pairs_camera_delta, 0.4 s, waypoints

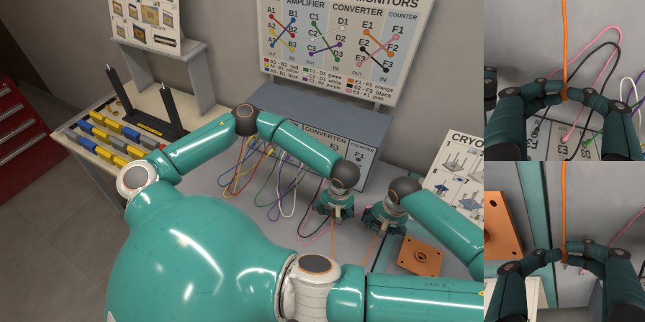R 419 205 882, 13 57 81, -85 -36 38, 3, tips 0 -11 129, 12 9 130, -12 10 130. L 279 166 901, 12 57 81, -97 -9 21, 3, tips 0 12 129, 12 -8 130, -12 -10 130. Base. Camera 868, -10 -67 -74

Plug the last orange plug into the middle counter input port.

R: position x=-7 y=-48 z=-48 grip=-3 thumb thumb_x=+0 thumb_y=+13 thumb_z=-8 index index_x=+0 index_y=-10 index_z=-5 middle middle_x=+0 middle_y=-11 middle_z=-6 | L: position x=-4 y=-13 z=-8 rotation rx=+0.0 ry=+0.3 rz=+0.4 grip=-3 thumb thumb_x=+0 thumb_y=-13 thumb_z=-9 index index_x=+0 index_y=+10 index_z=-6 middle middle_x=+0 middle_y=+11 middle_z=-6
